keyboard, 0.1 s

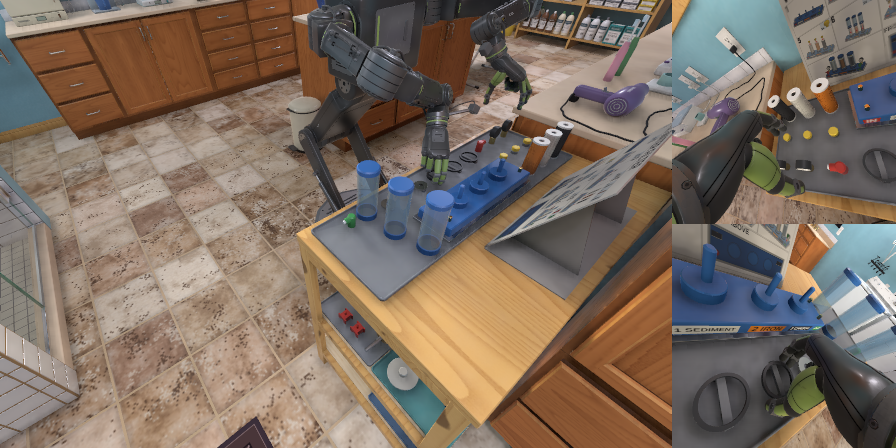R 287 577 791, 1 100 -4, -12 -4 -99, 60, tips 15 6 125, 23 83 126, 6 79 125, -10 40 66, -22 39 59. L 513 441 975, 2 100 -2, -90 3 43, 83, tips 15 2 124, 24 -96 126, 6 -96 125, -10 -40 66, -21 -39 60. Base. Camera 1379, -2 70 71, 100 3 0

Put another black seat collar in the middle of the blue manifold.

R> x6 thumb 0 1 0 index 0 -1 0 middle 0 -2 0
